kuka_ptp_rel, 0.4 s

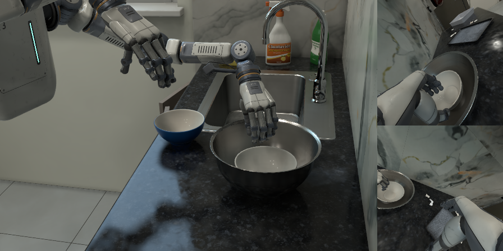R joints 109 12 -85 99 -108 94 -94, 440 53 372, 0 0 -100, 100 0 0, 96, tips 15 -12 123, 21 106 124, 4 106 125, -13 107 122, -28 104 102. L joints 36 43 -12 56 83 -69 -66, 530 337 118, 12 -12 -99, -71 69 -17, 44, tips 15 -15 123, 21 -73 125, 4 -74 125, -12 -74 121, -28 -76 110. Torso joints 708. Camera 1013 -584 694, -53 71 -46, 82 57 -6

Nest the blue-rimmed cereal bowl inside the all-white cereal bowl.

R: PTP_REL {A1 -0.06, A2 0.02, A3 -0.05, A4 0.03, A5 -0.06, A6 -0.05, A7 0.03}
L: PTP_REL {A1 -15.70, A2 12.94, A3 9.27, A4 18.31, A5 11.37, A6 -3.67, A7 3.97}
L: GRIP(40.0)
L: SET_thumb({thumb_x -0.2, thumb_y -2.0, thumb_z 0.3})
